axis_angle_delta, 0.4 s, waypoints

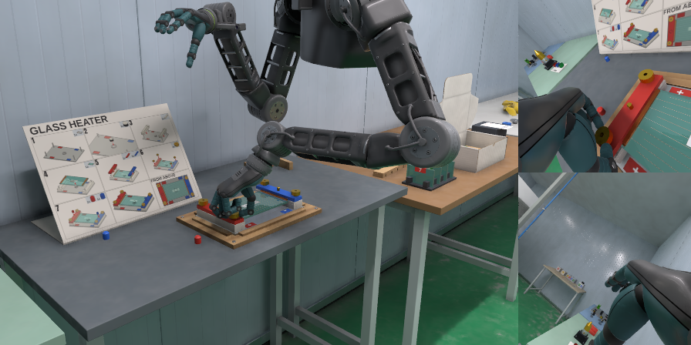R 419 42 449, 46 54 -70, 44 54 71, 96, tips 15 -12 123, 21 106 124, 4 106 125, -13 107 122. L 320 162 46, -1 -1 -100, -100 -7 1, 13, tips 17 -27 107, 18 -66 107, 7 -44 69, -11 -41 62. Base. Camera 528 1296 546, -22 -92 -31, -97 23 0

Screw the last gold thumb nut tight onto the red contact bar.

right position: 0.0 0.0 0.0; rotation: -0.20 -0.91 -0.37 0.1
left position: -0.2 -0.1 0.0; rotation: 0.01 0.00 1.00 40.5; gripper: 1.4; thumb: 0.0 0.0 0.0; index: 0.0 0.1 0.0; ring: 0.0 0.0 0.0
base: 0.0 0.0 0.0
